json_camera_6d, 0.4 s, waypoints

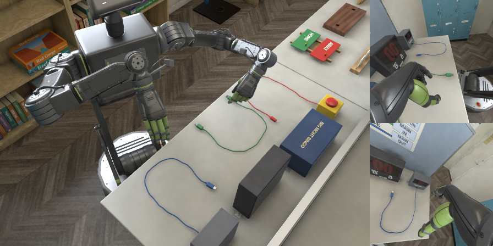R -88 5 1121, -1 61 79, 45 71 -54, 96, tips 15 -12 123, 21 106 124, 4 106 125, -13 107 122, -28 104 102. L 210 -118 1501, -43 42 80, 34 -74 58, 34, tips 15 -13 124, 16 -80 125, 6 -44 74, -10 -40 66, -21 -39 60. Base. Camera 1279, 0 -61 -79
{"right": {"position": [-0.088, 0.005, 1.121], "rotation": [0.892, -0.353, 0.281, 0.451, 0.708, -0.543], "gripper": 0.096, "thumb": [0.015, -0.012, 0.123], "index": [0.021, 0.106, 0.124], "middle": [0.004, 0.106, 0.125], "ring": [-0.013, 0.107, 0.122], "little": [-0.028, 0.104, 0.102]}, "left": {"position": [0.210, -0.118, 1.501], "rotation": [-0.835, -0.522, -0.176, 0.343, -0.742, 0.577], "gripper": 0.034, "thumb": [0.015, -0.013, 0.124], "index": [0.016, -0.080, 0.125], "middle": [0.006, -0.044, 0.074], "ring": [-0.010, -0.040, 0.066], "little": [-0.021, -0.039, 0.060]}, "base": [0.000, 0.000, 0.000]}

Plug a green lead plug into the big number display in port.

{"right": {"position": [-0.088, 0.006, 1.121], "rotation": [0.892, -0.353, 0.281, 0.451, 0.707, -0.544], "gripper": 0.096, "thumb": [0.015, -0.012, 0.123], "index": [0.021, 0.106, 0.124], "middle": [0.004, 0.106, 0.125], "ring": [-0.013, 0.107, 0.122], "little": [-0.028, 0.104, 0.102]}, "left": {"position": [0.266, -0.135, 1.654], "rotation": [-0.562, -0.805, -0.188, 0.681, -0.580, 0.448], "gripper": 0.034, "thumb": [0.015, -0.013, 0.124], "index": [0.016, -0.081, 0.125], "middle": [0.006, -0.044, 0.074], "ring": [-0.010, -0.040, 0.067], "little": [-0.021, -0.039, 0.059]}, "base": [0.000, 0.000, 0.000]}
